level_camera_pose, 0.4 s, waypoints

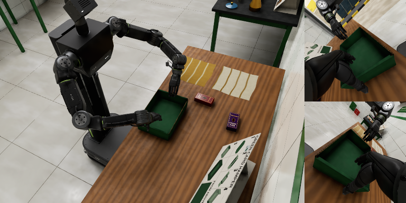R -78 1165 850, 0 100 0, 54 0 84, 77, tips 12 -6 105, 18 84 106, 4 84 106, -10 84 102, -23 81 89. L 53 1165 1108, 0 100 0, 36 0 93, 79, tips 13 6 105, 18 -88 105, 4 -84 106, -11 -85 102, -23 -84 88. Base. Camera 2075, -5 75 66, 100 7 0
R481791462500600500554500584077t500500500i500500500m500500500r500500500l500500500 L513791527500600500536500593079t500500500i500500500m500500500r500500500l500500500 B500500500

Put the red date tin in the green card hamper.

R481786462500600500554500584077t500499500l499503498 L513787527500600500536500593078i500504501
